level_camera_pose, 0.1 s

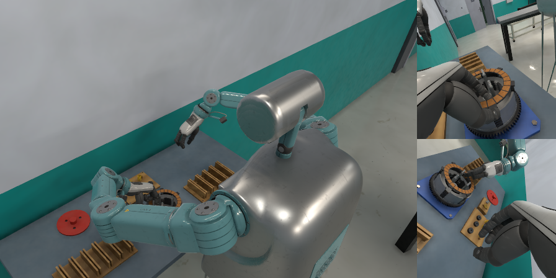R -10 937 1154, -12 98 13, -74 0 -67, 18, tips 15 30 124, 22 64 125, 4 63 125. L -115 1037 886, 38 90 -22, -68 11 -72, 9, tips 16 -30 124, 15 -62 125, 7 -45 62. Base. Camera 1142, 5 62 79, 100 -9 0
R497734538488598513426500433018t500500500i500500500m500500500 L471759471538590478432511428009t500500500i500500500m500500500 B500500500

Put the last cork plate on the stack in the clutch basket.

R497734539488598513425500434018 L471760471538590479432512428000t500486496i503515495
